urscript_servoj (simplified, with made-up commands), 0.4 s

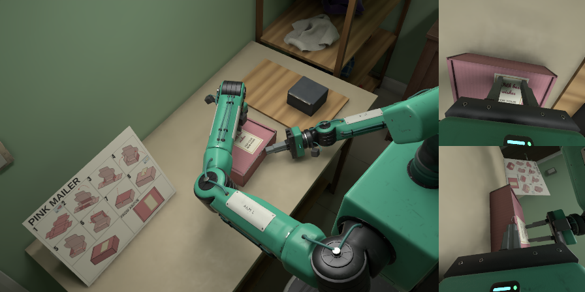R joints 23 50 -59 111 -32 2 -4, 536 -100 67, 57 81 -17, 24 3 97, 0. L joints 71 1 -76 60 67 -92 66, 669 -66 89, -1 0 -100, 17 -99 0, 40. Torso joints 666. Base. Camera 11 596 1253, 45 -40 -80, -72 -69 -6
right: servoj([0.3987, 0.8754, -1.0296, 1.9294, -0.5546, 0.0399, -0.0647])
right: rq_move(255)
left: servoj([1.2345, 0.0088, -1.3310, 1.0435, 1.1720, -1.6022, 1.1587])
left: rq_move(162)
set_torso([0.666])
set_base([0.000, 0.000, 0.0000])

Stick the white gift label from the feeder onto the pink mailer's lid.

right: servoj([0.3996, 0.8751, -1.0299, 1.9283, -0.5542, 0.0406, -0.0644])
left: servoj([1.2019, 0.0370, -1.3362, 1.1589, 1.1553, -1.6187, 1.2395])
set_base([0.000, 0.000, -0.0001])
